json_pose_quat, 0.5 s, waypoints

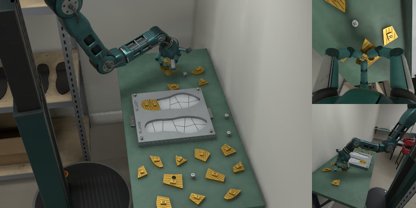R 521 181 66, 8 4 -100, -86 -50 -9, 16, tips 0 -13 135, 14 8 136, -17 10 136. Base. Camera 79 -1306 1339, 17 69 -70, 97 -24 0
{"arm": {"position": [0.521, 0.181, 0.066], "rotation": [0.037, -0.864, 0.501, -0.024], "gripper": 0.016, "thumb": [0.000, -0.013, 0.135], "index": [0.014, 0.008, 0.136], "middle": [-0.017, 0.010, 0.136]}, "base": [0.000, 0.000, 0.000]}

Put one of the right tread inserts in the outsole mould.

{"arm": {"position": [0.479, -0.001, 0.080], "rotation": [0.001, -0.783, 0.622, 0.003], "gripper": 0.001, "thumb": [0.000, 0.004, 0.121], "index": [-0.009, -0.006, 0.113], "middle": [0.007, -0.004, 0.113]}}
